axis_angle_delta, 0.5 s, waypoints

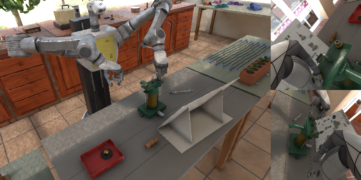R 596 -225 265, 0 0 -100, 51 86 0, 11, tips 15 31 134, 16 70 135, 7 47 80, -11 43 71. L 658 36 221, 0 1 -100, -87 48 1, 1, tips 17 -39 134, 18 -63 135, 7 -48 68, -11 -46 61. Base. Camera 1269 -652 765, -63 53 -57, 65 76 -3

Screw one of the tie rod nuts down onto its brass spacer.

right position: 0.0 0.0 0.0; gripper: 1.1; thumb: 0.0 -0.1 -0.1; index: 0.0 0.1 0.0; middle: 0.0 0.0 0.0; ring: 0.0 0.0 -0.1
left position: 0.2 0.2 0.0; rotation: -0.02 0.01 -1.00 51.0; gripper: 0.0; thumb: 0.1 -1.5 -0.5; index: 0.1 1.2 -0.4; middle: 0.0 0.0 0.0; ring: 0.0 0.0 0.0
base: 0.0 0.0 0.0
